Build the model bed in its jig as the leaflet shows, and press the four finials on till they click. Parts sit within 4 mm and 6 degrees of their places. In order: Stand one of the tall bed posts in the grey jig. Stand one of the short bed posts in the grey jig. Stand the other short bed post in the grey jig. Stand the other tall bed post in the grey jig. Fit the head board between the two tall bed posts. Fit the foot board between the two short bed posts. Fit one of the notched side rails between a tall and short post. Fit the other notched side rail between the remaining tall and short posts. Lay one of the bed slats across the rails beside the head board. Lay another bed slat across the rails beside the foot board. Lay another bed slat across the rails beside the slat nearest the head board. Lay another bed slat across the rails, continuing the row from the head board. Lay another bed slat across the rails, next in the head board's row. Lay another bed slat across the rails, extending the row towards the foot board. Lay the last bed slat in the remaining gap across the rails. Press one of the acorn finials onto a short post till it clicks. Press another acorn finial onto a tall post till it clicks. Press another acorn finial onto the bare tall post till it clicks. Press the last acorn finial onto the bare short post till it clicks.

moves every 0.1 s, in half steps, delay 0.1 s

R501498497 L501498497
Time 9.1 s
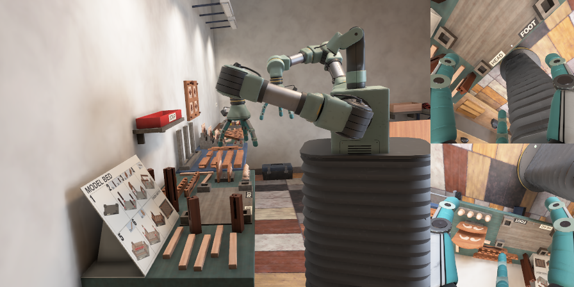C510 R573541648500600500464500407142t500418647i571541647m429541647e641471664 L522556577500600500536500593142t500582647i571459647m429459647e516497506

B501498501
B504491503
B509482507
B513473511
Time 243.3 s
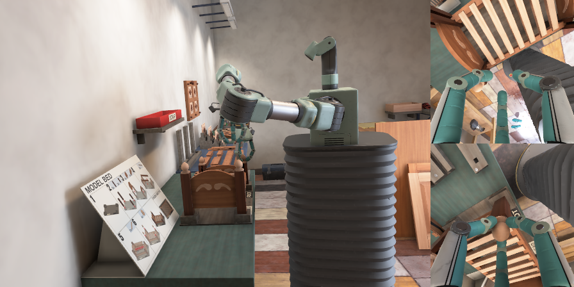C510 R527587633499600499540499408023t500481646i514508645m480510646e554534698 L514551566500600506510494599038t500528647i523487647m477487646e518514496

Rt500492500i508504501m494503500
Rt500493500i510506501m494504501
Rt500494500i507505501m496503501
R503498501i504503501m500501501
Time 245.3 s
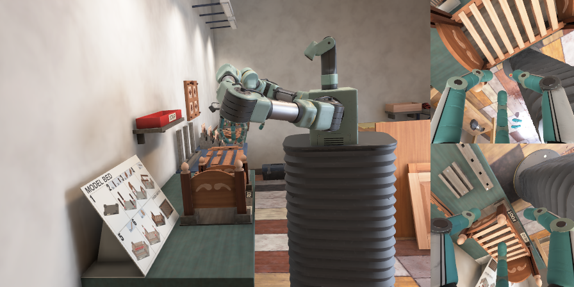C510 R539552647498600499540500408079t500452646i541524646m458524646e568510709 L514551566500600506510494599038t500528647i523487647m477487646e518514496

hold
hold
hold
hold
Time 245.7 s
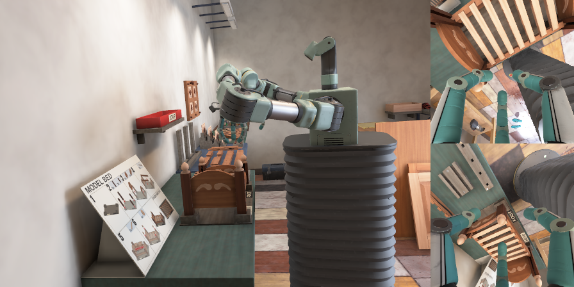C510 R539552647499600499540500408079t500452646i541524646m458524646e568510709 L514551566500600506510494599038t500528647i523487647m477487646e518514496

hold
hold
hold
hold
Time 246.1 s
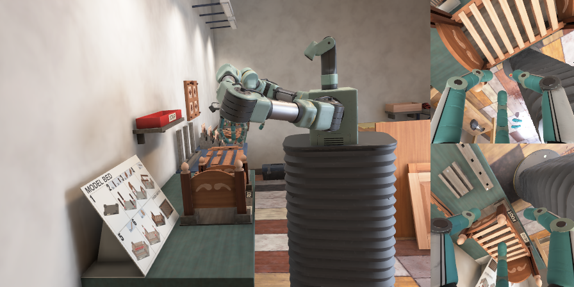C510 R539552647499600499540500408079t500452646i541524646m458524646e568510709 L514551566500600506510494599038t500528647i523487647m477487646e518514496

done
